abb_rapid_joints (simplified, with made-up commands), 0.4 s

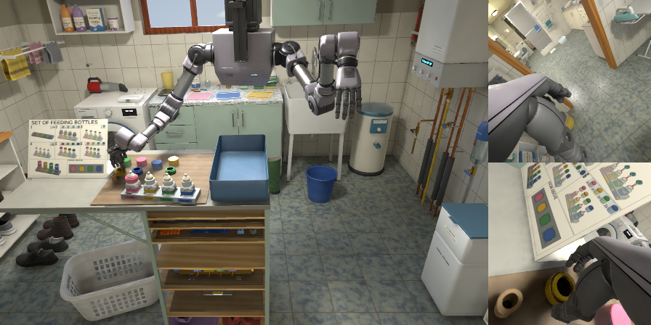R joints 5 32 77 -1 -102 116, 345 -606 46, 0 0 -100, -57 -82 1, 66, tips 15 7 125, 24 87 126, 5 87 125, -11 40 66, -27 37 59. L joints 57 26 95 27 -114 3, 593 425 471, 0 0 -100, -100 0 0, 96, tips 15 12 123, 26 -105 124, 5 -106 125, -16 -106 122, -40 -102 103. Torso joints 788. Base. Camera 1714 310 851, -87 -17 -47, -18 98 -3
T_ROB_R: MoveAbsJ [5.0,32.3,77.3,-0.7,-101.9,116.2], v10, fine, tool0;
T_ROB_R: g_MoveTo 65.8;
T_ROB_R: Set_thumb [15.2,6.6,124.5];
T_ROB_R: Set_index [24.2,87.4,125.6];
T_ROB_R: Set_middle [5.0,87.4,125.3];
T_ROB_R: Set_ring [-11.3,40.3,65.7];
T_ROB_R: Set_little [-27.0,37.4,59.2];
T_ROB_L: MoveAbsJ [56.6,26.5,95.3,27.4,-114.3,2.6], v10, fine, tool0;
T_ROB_L: g_MoveTo 96.0;
T_ROB_L: Set_thumb [15.0,12.0,123.1];
T_ROB_L: Set_index [25.9,-105.4,124.4];
T_ROB_L: Set_middle [5.0,-106.2,125.3];
T_ROB_L: Set_ring [-16.1,-106.3,121.7];
T_ROB_L: Set_little [-39.7,-102.0,103.2];
Set_torso [788.0];
Set_base [0.0,0.0,0.0];

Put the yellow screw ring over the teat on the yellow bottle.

T_ROB_R: MoveAbsJ [5.7,31.0,74.1,-2.2,-99.2,116.3], v40, fine, tool0;
T_ROB_R: g_MoveTo 51.5;
T_ROB_R: Set_thumb [15.2,15.9,124.5];
T_ROB_R: Set_index [23.2,79.3,125.6];
T_ROB_R: Set_middle [5.0,79.1,125.3];
T_ROB_R: Set_ring [-11.4,40.2,65.8];
T_ROB_R: Set_little [-27.3,37.3,58.9];
T_ROB_L: Set_thumb [15.0,11.9,123.1];
Set_base [-0.1,0.2,0.0];
